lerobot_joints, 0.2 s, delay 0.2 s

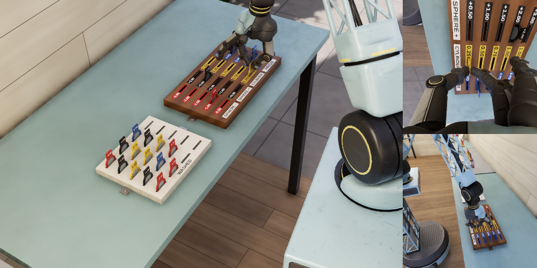R joints 45 37 -6 110 16 30 -55, 489 -486 74, 11 -2 -99, 98 -14 11, 0, tips 0 -12 175, 30 95 176, 0 9 178, -30 94 176. Torso joints 542. Camera 69 738 996, 32 -65 -69, -91 -41 -4
{"j1.pos": 45.3, "j2.pos": 36.7, "j3.pos": -6.3, "j4.pos": 109.5, "j5.pos": 15.6, "j6.pos": 30.1, "j7.pos": -55.3, "grip.pos": 0, "thumb_x.pos": 0.0, "thumb_y.pos": -12.1, "thumb_z.pos": 175.4, "index_x.pos": 30.3, "index_y.pos": 95.1, "index_z.pos": 176.4, "middle_x.pos": 0.0, "middle_y.pos": 9.3, "middle_z.pos": 177.5, "ring_x.pos": -30.3, "ring_y.pos": 94.1, "ring_z.pos": 175.9, "t1.pos": 542.3}

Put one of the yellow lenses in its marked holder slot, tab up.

{"j1.pos": 45.4, "j2.pos": 37.1, "j3.pos": -6.2, "j4.pos": 109.5, "j5.pos": 15.6, "j6.pos": 29.8, "j7.pos": -55.5, "grip.pos": 0, "thumb_x.pos": 0.0, "thumb_y.pos": -11.6, "thumb_z.pos": 174.9, "index_x.pos": 30.3, "index_y.pos": 94.8, "index_z.pos": 176.6, "middle_x.pos": 0.0, "middle_y.pos": 8.3, "middle_z.pos": 177.1, "ring_x.pos": -30.3, "ring_y.pos": 94.2, "ring_z.pos": 175.8, "t1.pos": 542.3}
